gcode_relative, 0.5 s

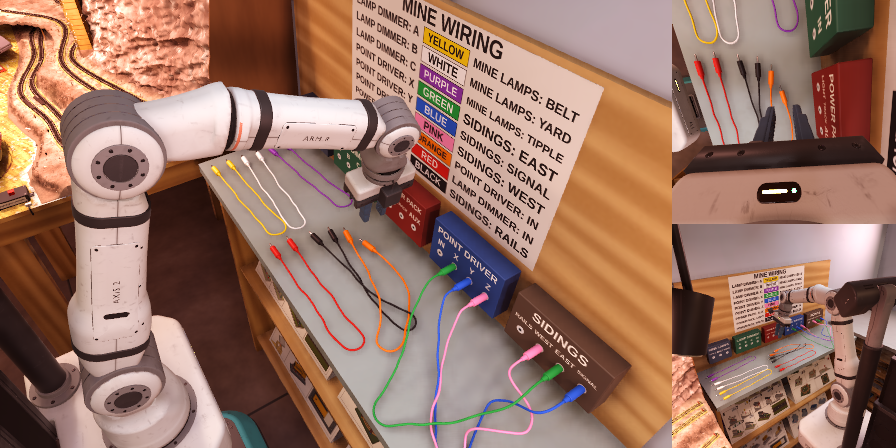R 546 18 115, 7 25 -97, 100 -6 5, 25. Camera 150 -527 727, 36 62 -69, 86 -52 -2

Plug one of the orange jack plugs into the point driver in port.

G91 G1 X-0.6 Y7.8 Z-16.0 A-0.1 B-0.4 C3.7 S24.5
